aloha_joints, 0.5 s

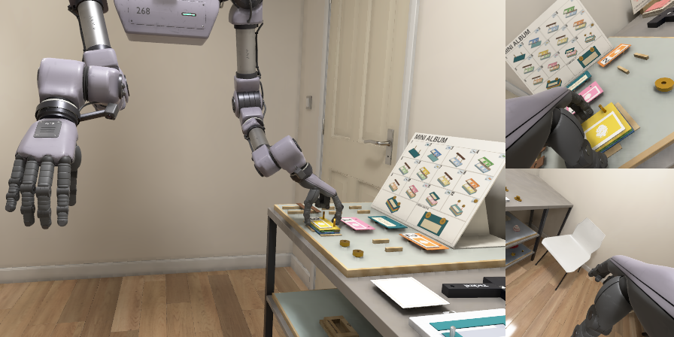R joints 21 -12 73 -14 -58 4, 607 -172 991, 0 0 -100, 100 0 0, 96, tips 15 -12 123, 26 105 124, 5 106 125, -16 106 122, -40 102 103. L joints -23 7 86 -34 -68 106, 231 423 842, 0 2 -100, -1 -100 -2, 68, tips 15 -5 124, 24 -88 126, 5 -88 125, -11 -40 65, -27 -38 59. Torso joints 749. Base. Camera 1258 -31 1154, -96 23 -15, 23 97 3
[-0.403, 0.117, 1.505, -0.602, -1.190, 1.858, 0.70, 0.015, -0.005, 0.124, 0.024, -0.088, 0.126, 0.005, -0.088, 0.125, -0.011, -0.040, 0.065, -0.027, -0.038, 0.059, 0.368, -0.214, 1.279, -0.245, -1.008, 0.073, 1.00, 0.015, -0.012, 0.123, 0.026, 0.105, 0.124, 0.005, 0.106, 0.125, -0.016, 0.106, 0.122, -0.040, 0.102, 0.103, 0.749, 0.000, 0.000, 0.000]

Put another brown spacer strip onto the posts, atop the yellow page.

[-0.423, 0.123, 1.574, -0.586, -1.232, 1.830, 0.71, 0.015, -0.005, 0.124, 0.024, -0.088, 0.126, 0.005, -0.088, 0.125, -0.012, -0.040, 0.065, -0.027, -0.038, 0.059, 0.368, -0.214, 1.279, -0.245, -1.008, 0.073, 1.00, 0.015, -0.012, 0.123, 0.026, 0.105, 0.124, 0.005, 0.106, 0.125, -0.016, 0.106, 0.122, -0.040, 0.102, 0.103, 0.749, 0.000, 0.000, 0.000]
